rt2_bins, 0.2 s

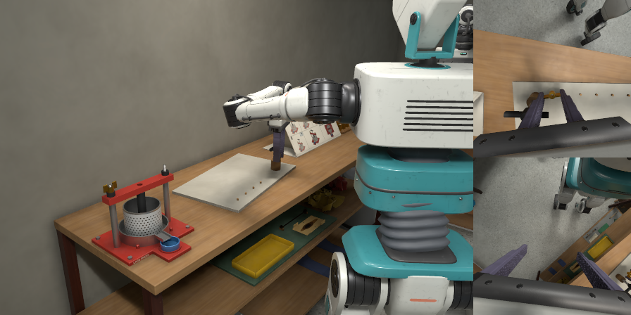R 350 -200 351, 0 0 -100, 0 100 0, 128. L 523 321 92, 1 0 -100, -95 32 0, 41. Base. Camera -948 401 645, 93 5 -36, 6 -100 0

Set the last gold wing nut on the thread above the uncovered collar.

0 128 128 128 128 128 128 0 126 129 164 128 127 129 194 128 128 128
